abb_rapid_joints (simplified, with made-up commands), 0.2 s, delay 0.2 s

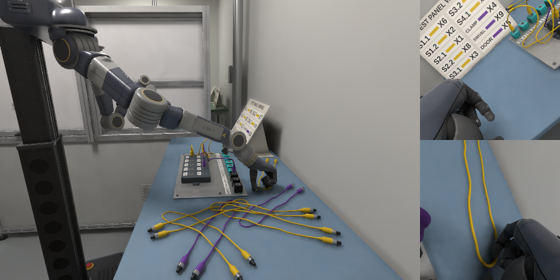R joints 42 57 -88 35 58 -26 -10, 649 -407 -4, 4 -25 -97, 99 16 0, 12, tips 17 28 106, 18 66 106, 6 43 75, -10 40 67, -22 39 60. L joints 7 14 26 113 26 -104 -48, 419 292 175, 0 0 -100, -91 42 0, 13, tips 15 -27 125, 15 -66 125, 6 -44 75, -10 -40 66, -22 -39 59. Torso joints 727. Base. Camera 190 -1059 405, 34 90 -26, 93 -36 -1
T_ROB_R: MoveAbsJ [41.8,57.2,-88.0,34.8,58.4,-25.6,-9.7], v10, fine, tool0;
T_ROB_R: g_MoveTo 12.0;
T_ROB_R: Set_thumb [17.3,27.7,106.0];
T_ROB_R: Set_index [17.9,66.0,106.4];
T_ROB_R: Set_middle [6.4,43.3,74.8];
T_ROB_R: Set_ring [-10.0,40.2,66.6];
T_ROB_R: Set_little [-21.7,39.1,60.0];
T_ROB_L: MoveAbsJ [7.5,14.5,26.5,113.0,25.5,-103.7,-48.1], v10, fine, tool0;
T_ROB_L: g_MoveTo 12.9;
T_ROB_L: Set_thumb [15.2,-27.1,124.6];
T_ROB_L: Set_index [15.1,-66.3,125.4];
T_ROB_L: Set_middle [6.4,-43.7,74.6];
T_ROB_L: Set_ring [-9.6,-40.3,65.9];
T_ROB_L: Set_little [-21.7,-38.8,59.5];
Set_torso [726.5];
Set_base [0.0,0.0,0.0];

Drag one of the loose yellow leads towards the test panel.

T_ROB_R: MoveAbsJ [41.6,57.1,-88.0,34.5,58.6,-25.5,-9.9], v10, fine, tool0;
T_ROB_R: g_MoveTo 5.6;
T_ROB_R: Set_thumb [17.3,31.7,106.0];
T_ROB_R: Set_index [17.6,61.6,107.5];
T_ROB_R: Set_middle [6.3,43.3,74.9];
T_ROB_R: Set_ring [-10.0,40.2,66.7];
T_ROB_R: Set_little [-21.3,39.8,59.4];
T_ROB_L: MoveAbsJ [7.4,14.5,26.4,112.9,25.5,-103.8,-48.0], v10, fine, tool0;
T_ROB_L: g_MoveTo 12.6;
T_ROB_L: Set_thumb [15.3,-26.9,124.6];
T_ROB_L: Set_index [15.6,-66.2,125.7];
T_ROB_L: Set_middle [6.3,-43.6,74.6];
T_ROB_L: Set_ring [-9.8,-40.1,66.7];
T_ROB_L: Set_little [-21.5,-38.8,59.5];
